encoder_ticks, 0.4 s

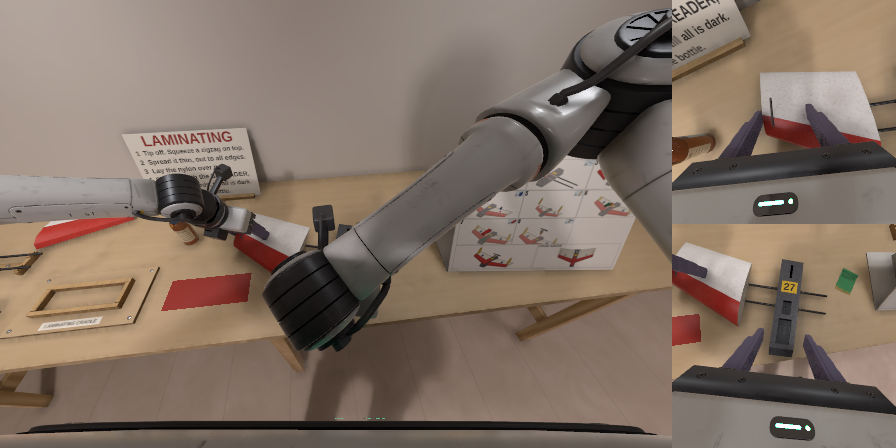R joints 105 1 -106 126 -108 88 -45, 345 0 106, 47 -8 -88, -17 -99 0, 74. L joints 99 51 -121 109 -118 50 -120, 535 237 31, 44 -7 -90, -17 -98 -1, 80. Torso joints 392. Base. Head 0 49. Camera 148 0 508, 66 0 -75, 0 -100 0
3245,2065,839,3476,824,3049,1538,74,3176,2629,667,3287,709,2616,688,80,392,0,0,2048,2049,2602

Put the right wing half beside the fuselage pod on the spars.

3245,2065,839,3476,824,3049,1537,74,3171,2614,673,3293,699,2626,711,79,391,0,0,2048,2047,2601
